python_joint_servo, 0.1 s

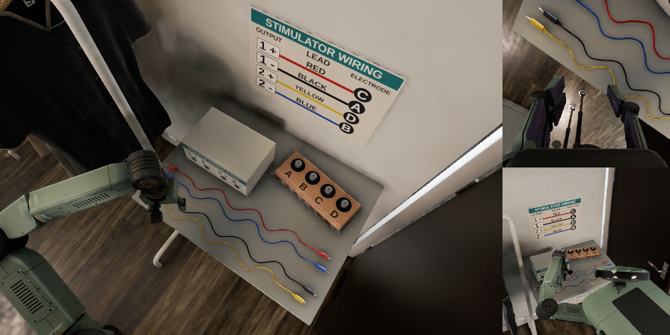R joints -75 113 69 114 60 98 106, 611 72 133, 0 0 -100, 48 -88 0, 61. Torso joints 591. Base. Camera 441 -267 1020, 39 19 -90, 44 -90 0
arm.servo_j([-1.305, 1.976, 1.209, 1.995, 1.044, 1.706, 1.842])
arm.gripper.move(0.061)
torso.move(0.591)
base.move(0.000, 0.000, 0.000)

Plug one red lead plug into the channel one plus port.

arm.servo_j([-1.274, 1.956, 1.257, 1.910, 1.102, 1.714, 1.738])
arm.gripper.move(0.028)
